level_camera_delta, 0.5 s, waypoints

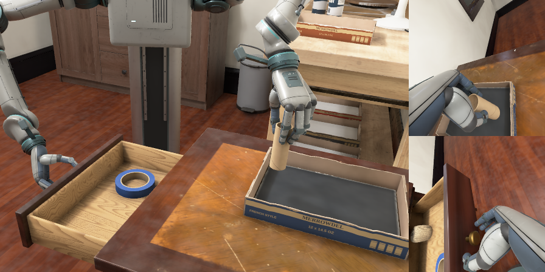R -345 619 890, 96 22 -15, -26 70 -66, 63, tips 15 8 122, 21 86 123, 4 87 123, -13 87 119, -28 88 105. L 180 367 721, 0 100 0, -31 0 95, 27, tips 15 -21 122, 21 -62 123, 4 -65 123, -12 -57 120, -27 -59 108. Camera 658, 2 46 89, 100 -5 0

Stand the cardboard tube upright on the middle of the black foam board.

R500500500500499500501t500499500i500501500m500500500r500500500l500500500 L601525471499485500485t501488498i499507499m500504498r500500500l500499500
